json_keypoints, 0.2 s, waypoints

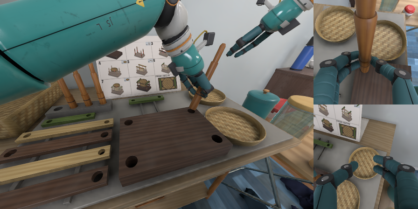R 521 -406 217, 60 22 -77, 35 -94 0, 29, tips 0 -24 146, 12 23 147, -12 23 147. L 436 -229 123, 5 -59 -81, -100 -8 -1, 17, tips 0 16 145, 12 -17 146, -12 -18 146. Base. Head -16 33. Camera 194 -24 264, 81 -23 -55, -27 -96 0
{"right": {"points": [448.9, -432.6, 309.3, 512.8, -382.9, 217.4, 529.9, -429.2, 217.5], "thumb": [0.0, -23.7, 145.6], "index": [11.5, 22.8, 146.6], "middle": [-11.5, 22.8, 146.6]}, "left": {"points": [429.9, -158.3, 220.1, 418.1, -230.2, 123.0, 454.9, -227.4, 123.4], "thumb": [0.0, 16.3, 145.2], "index": [11.5, -17.4, 146.1], "middle": [-11.5, -18.0, 146.3]}, "base": [0.0, 0.0, 0.000], "head": [-0.272, 0.579]}

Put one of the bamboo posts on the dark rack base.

{"right": {"points": [448.7, -432.4, 309.1, 512.8, -382.7, 217.2, 530.0, -429.5, 217.4], "thumb": [0.0, -23.9, 145.6], "index": [11.5, 23.2, 146.7], "middle": [-11.5, 23.2, 146.7]}, "left": {"points": [430.6, -158.9, 212.0, 426.9, -228.7, 113.8, 448.7, -227.2, 114.4], "thumb": [0.0, 1.1, 139.3], "index": [11.5, -5.5, 142.1], "middle": [-11.5, -5.0, 141.3]}, "base": [-0.1, -0.1, 0.000]}
